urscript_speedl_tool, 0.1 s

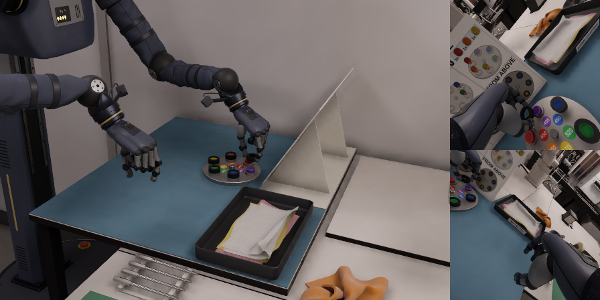R -185 546 1060, 0 100 0, 95 0 -31, 29, tips 15 17 125, 15 77 125, 6 44 74, -10 40 66, -21 39 59. L 86 605 1303, 4 100 5, -76 0 65, 16, tips 15 -25 125, 16 -67 126, 6 -45 63, -10 -43 56, -22 -42 51. Base. Camera 670, 1 41 91, 100 -2 0

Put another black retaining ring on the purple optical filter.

speedl(in_tool([0.000, 0.000, 0.000, 0.00, 0.00, 0.00]), a=5) # right
rq_move(178) # right
set_thumb([0.000, 0.000, 0.000]) # right
set_index([0.000, 0.000, 0.000]) # right
set_middle([0.000, 0.000, 0.000]) # right
set_ring([0.000, 0.000, 0.000]) # right
set_little([0.000, 0.000, 0.000]) # right
speedl(in_tool([0.040, -0.024, 0.045, 0.00, 0.00, 0.00]), a=5) # left
rq_move(252) # left
set_thumb([0.000, 0.000, 0.000]) # left
set_index([0.000, 0.000, 0.000]) # left
set_middle([0.000, 0.000, 0.000]) # left
set_ring([0.000, 0.000, 0.000]) # left
set_little([0.000, 0.000, 0.000]) # left
set_base([0.000, 0.000, 0.00])
